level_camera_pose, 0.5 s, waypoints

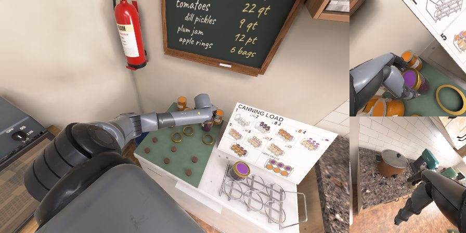R 626 297 -112, 2 100 0, 97 -2 25, 96, tips 17 -13 122, 29 106 123, 6 107 125, -18 107 121. L 212 628 538, -2 100 0, -66 -1 -75, 64, tips 17 -7 123, 27 -87 125, 6 -88 124, -14 -43 56. Base. Camera 740, 0 75 66, 100 0 0
R657574222502600500597498525096t500500500i500500500m500500500r500500500 L553657384498600500434499425064t500500500i500500500m500500500r500500500 B500500500

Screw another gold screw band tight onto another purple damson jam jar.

R656574222502600501597498525096 L553657385498600500507500400050t503466494i499516499m500518497
